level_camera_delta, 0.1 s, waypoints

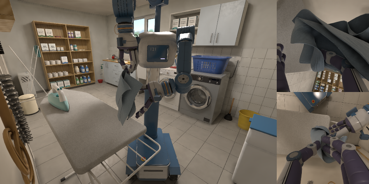R -42 100 551, 5 100 7, 81 0 -58, 0, tips 0 -11 146, 12 6 147, -12 6 147. L -34 223 525, -95 31 4, -31 -95 2, 72, tips 0 -1 140, 12 -90 138, -12 -90 138. Camera 1296, 0 34 94, 100 0 0

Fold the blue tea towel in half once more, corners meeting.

R500491500500500500499t500527485i500480490m500480489 L504507505500500500499t500500501i500500500m500500500
